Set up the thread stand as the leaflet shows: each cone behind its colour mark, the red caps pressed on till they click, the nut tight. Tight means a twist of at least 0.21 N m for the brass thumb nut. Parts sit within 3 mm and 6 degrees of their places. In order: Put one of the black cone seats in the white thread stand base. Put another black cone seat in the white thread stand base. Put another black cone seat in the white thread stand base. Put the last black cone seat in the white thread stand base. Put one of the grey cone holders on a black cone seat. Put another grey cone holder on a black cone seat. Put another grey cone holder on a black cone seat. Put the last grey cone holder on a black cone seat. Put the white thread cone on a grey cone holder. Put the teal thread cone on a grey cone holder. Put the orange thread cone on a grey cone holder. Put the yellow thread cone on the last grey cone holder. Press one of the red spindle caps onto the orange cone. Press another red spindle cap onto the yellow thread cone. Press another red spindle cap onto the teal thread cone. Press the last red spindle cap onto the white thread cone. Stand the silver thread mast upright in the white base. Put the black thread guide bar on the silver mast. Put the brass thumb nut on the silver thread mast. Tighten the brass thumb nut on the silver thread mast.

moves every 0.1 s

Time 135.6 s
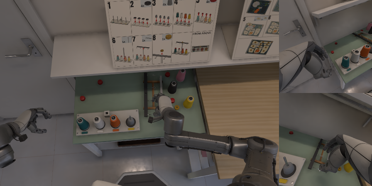C565 R514750345473595512510490599052t513516634i526585635m506585636r489544571e610703279 L389732319534594500499500400046t513481634i526418635m507418635r489456571e340640225

R550504516498501500500e533473494
R551504516498501499500
R550504516498500499500
R550505516498500500500
R550505516498500500500e522474495
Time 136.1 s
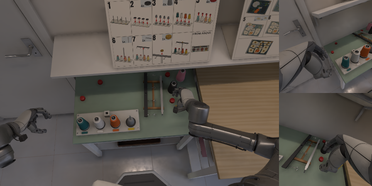C565 R544753355473596508510495599052t513516634i526585635m506585636r489544571e627688275 L389732319534594500499500400046t513481634i526418635m507418635r489456571e340640225

R548506515498500499500e519474498
R544507514498500499500
R534508510497500500500
R523507506
R511504503499501499500
